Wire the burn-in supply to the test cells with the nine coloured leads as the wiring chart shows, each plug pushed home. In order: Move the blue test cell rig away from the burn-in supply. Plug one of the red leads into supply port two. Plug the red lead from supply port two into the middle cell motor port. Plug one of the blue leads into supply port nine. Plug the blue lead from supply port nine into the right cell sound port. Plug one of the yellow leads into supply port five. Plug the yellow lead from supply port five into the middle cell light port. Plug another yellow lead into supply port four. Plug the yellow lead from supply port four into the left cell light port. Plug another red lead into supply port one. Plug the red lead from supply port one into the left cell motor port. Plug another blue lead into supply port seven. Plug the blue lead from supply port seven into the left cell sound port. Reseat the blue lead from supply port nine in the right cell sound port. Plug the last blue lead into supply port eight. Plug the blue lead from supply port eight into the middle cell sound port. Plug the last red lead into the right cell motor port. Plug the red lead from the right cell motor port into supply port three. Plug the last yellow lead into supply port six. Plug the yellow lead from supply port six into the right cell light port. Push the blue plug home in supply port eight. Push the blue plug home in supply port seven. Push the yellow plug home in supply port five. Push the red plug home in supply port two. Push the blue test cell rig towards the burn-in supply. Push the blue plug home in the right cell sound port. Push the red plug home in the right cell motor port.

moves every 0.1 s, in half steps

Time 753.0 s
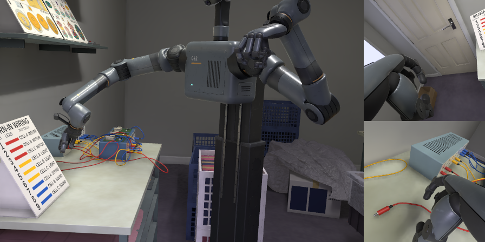C509 R372602663469594484473508596029t517515608i527577609m506544575r487541567e429511711 L549500516484598489580519557010t518472607i526435609m506456575r487460567e618531564

R492478502501490498500t500509499i499492500
R481460506501482498500t500512500i499488500
R470462509501468498500t500501500i500499500
R462474510502456497500t501502500i500498499m500500498r500500498
R459488511503452495500t500498500i500497500m500500501r500499500
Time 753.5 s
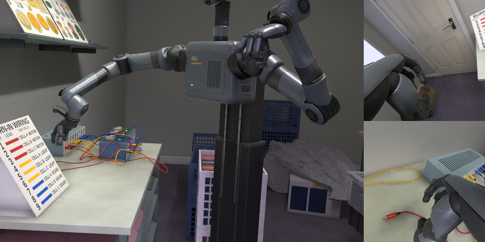C509 R364594665477595478448507585018t517523608i526570608m506544574r487541566e430504717 L549500516484598489580519557010t518472607i526435609m506456575r487460567e618531564

R458502508504452498500t500502500i499495500m500500501
R461518505504450498500t500503500m500500501r500500501
R463532501504450498500t500504500i500498500
R465552495503456499500
R471570490503462499500t500501499i500497499m500500499r500500499
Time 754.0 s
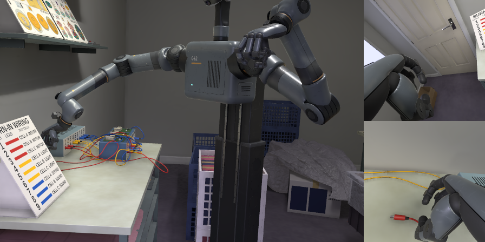C509 R355603664489596474416506555012t517526608i526565609m506544575r487540567e430506718 L549500516484598489580519557010t518472607i526435609m506456575r487460567e618531564

R482570488501474498500t500500499i500500501m500500499r500499500
R491554489500488500500t500501499i500498499r500499500
R496528492t501504499i500496498m500500498r500500498
R499508497t500501501i500501500m500500501r500501500
hold
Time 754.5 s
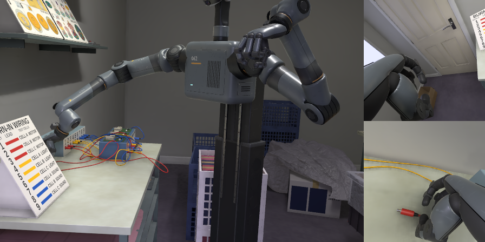C509 R352613662492596474412506547008t518529607i525563608m506544574r487540566e430513712 L549500516484598489580519557010t518472607i526435609m506456575r487460567e618531564

hold
R499506494499506502500r500500501
R498510489497512501500
R496512481494520501500
R496512478493524503500
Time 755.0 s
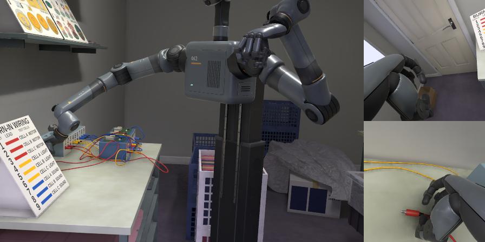C509 R352615659488595472418507556010t518528608i526565609m506544575r487540567e430516709 L549500516484598489580519557010t518472607i526435609m506456575r487460567e618531564

R498516482496520502500
R499518487498514503500
R500518493499508502500
R501518498
R500512500
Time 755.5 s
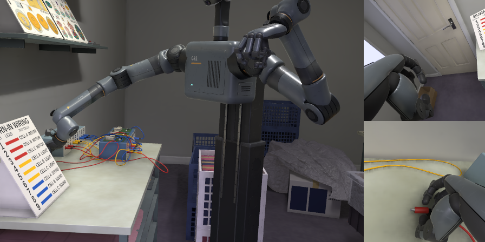C509 R351619657484594471423507564010t518528607i526565609m506544575r487540567e430520703 L549500516484598489580519557010t518472607i526435609m506456575r487460567e618531564

hold
hold
Rt499502500i500498500
Rt499505500i499495500
hold
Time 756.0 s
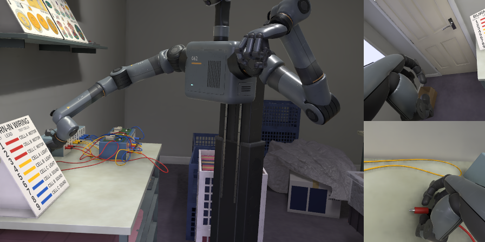C509 R351619657484594471423507564006t517531607i525562608m506544575r487540567e430520703 L549500516484598489580519557010t518472607i526435609m506456575r487460567e618531564

Ri500496501
Rt500501501i500496501
Ri500496500
Rt500501501i500495500
Rt500498500i500499499
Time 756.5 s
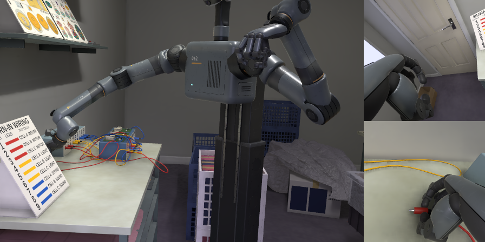C509 R351619657484594471423506564001t517533607i525557609m506544575r487540567e430520703 L549500516484598489580519557010t518472607i526435609m506456575r487460567e618531564

Rt500501500i500498499m500500498r500500499
Rt500502499i500498498m500500497r500500497
Rt500503500i500497499
Rm500500497r500500497
Ri500497499m500500497r500500497
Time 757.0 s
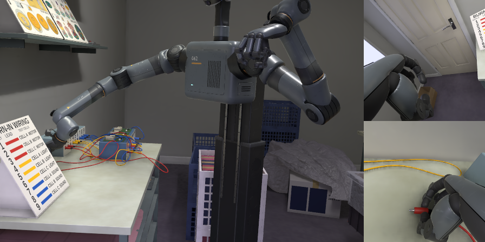C509 R351619657484594471423506564000t518533606i525557608m506544571r487541563e430520703 L549500516484598489580519557010t518472607i526435609m506456575r487460567e618531564

hold
Rm500500497r500500497
Rt500504499i499495498m500500497r500500497
Rt501508497i499492496m500500497r500501498
Rt501512495i499489494m500500497r500501498
Rt502512495m500500497r500501498
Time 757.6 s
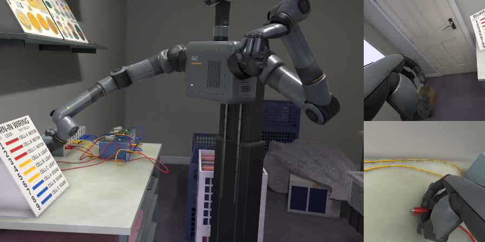C509 R351619657484594471423507564000t517534606i525555608m506544567r487541559e430520703 L549500516484598489580519557010t518472607i526435609m506456575r487460567e618531564

R501504503t502512495i499489494r500501498
R501494503m500501498r500501498
R501484503
R502466501500502500500t503510496i500491495
R506448499500504500500t503507497i500495497m500500499
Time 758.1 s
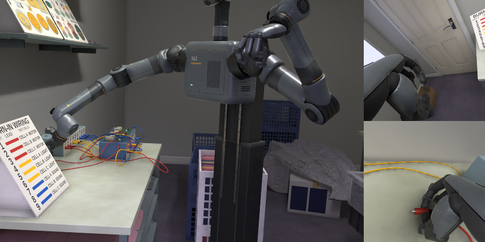C509 R351615657484595472424506564000t516534607i525555608m506545564r486543557e429518705 L549500516484598489580519557010t518472607i526435609m506456575r487460567e618531564

R522428496497514501500t503506498i500495498
R539412493496528502500t502506498
R552400492496536502500t502507497i500494497
R560394490496540502500t502509496i499492495
R568394496496542502500t502510495i499491494
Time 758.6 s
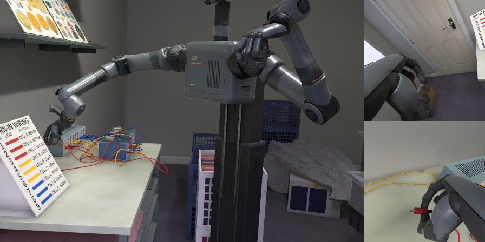C509 R362591656475593474442507581000t517534607i525555609m506545563r486543557e429504714 L549500516484598489580519557010t518472607i526435609m506456575r487460567e618531564

R575398500497542501500t502511495i499490494
R583404506498542499500t503512494i499489493
R590414513498542499500
R593420520500540500500t504513494i499488494
R597424525501540498500
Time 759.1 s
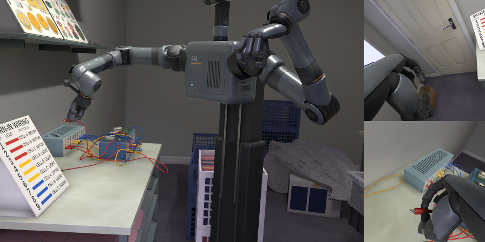C509 R385566659465592483477509597000t516535607i525555609m506545563r486543557e431493721 L549500516484598489580519557010t518472607i526435609m506456575r487460567e618531564

R600432534501544498500
R597442547499546497500
R586458566501548496500
R577474586501552496500
R567492601501554496500
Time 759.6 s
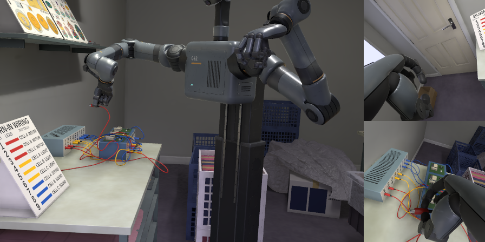C509 R409552675463593499520509598000t516534607i525554609m506545563r486543557e437484731 L549500516484598489580519557010t518472607i526435609m506456575r487460567e618531564

R556506609501552496500
R551514613501546496500
R550520614501540496500
R550528614501532496500
R550532612499524497500
